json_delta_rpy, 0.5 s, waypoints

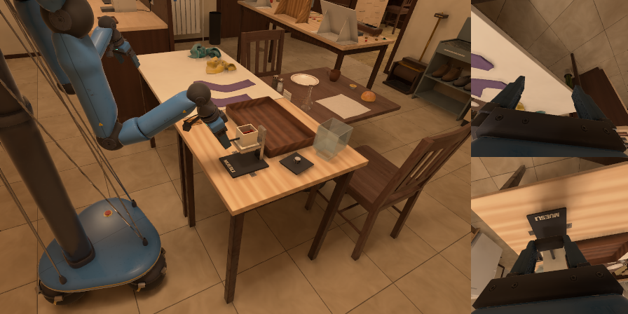R 433 -409 948, 42 -8 -91, 23 97 2, 53. L 451 382 980, 38 17 -91, -41 91 0, 94. Base. Camera -124 -1047 1555, 55 56 -63, 75 -66 6

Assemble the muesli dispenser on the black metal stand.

{"right": {"position": {"x": 40.8, "y": -9.9, "z": 0.5}, "rotation": {"roll": 0.7, "pitch": -0.1, "yaw": 0.0}, "grip": 0.46}, "left": {"position": {"x": 0.2, "y": -0.1, "z": -0.3}}}
